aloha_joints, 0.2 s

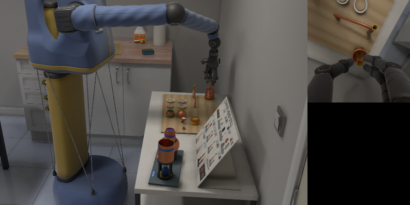R joints 96 -13 -115 65 -68 16 45, 789 294 135, 0 0 -100, -57 82 0, 27, tips 0 -26 177, 15 24 178, -15 24 178. Torso joints 784. Base. Camera 1086 -1845 994, -28 86 -43, 95 32 2
[1.681, -0.225, -2.004, 1.141, -1.193, 0.275, 0.792, 0.18, 0.000, -0.026, 0.177, 0.015, 0.024, 0.178, -0.015, 0.024, 0.178, 0.784, 0.000, 0.000, 0.000]

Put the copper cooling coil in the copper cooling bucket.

[1.681, -0.224, -2.003, 1.142, -1.193, 0.275, 0.792, 0.11, 0.000, -0.021, 0.177, 0.015, 0.019, 0.178, -0.015, 0.019, 0.178, 0.784, 0.000, 0.000, 0.000]
